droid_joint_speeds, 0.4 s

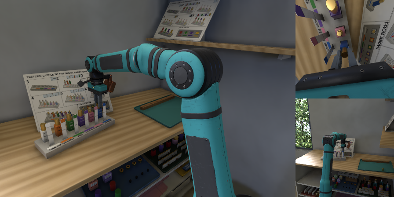R joints -24 15 87 1 78 81, 739 306 109, -1 1 -100, 84 54 0, 19. Camera -93 339 488, 86 -34 -38, -35 -94 5

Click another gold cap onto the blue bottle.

[0.00, 0.01, 0.01, 0.00, -0.01, 0.00, 0.71]
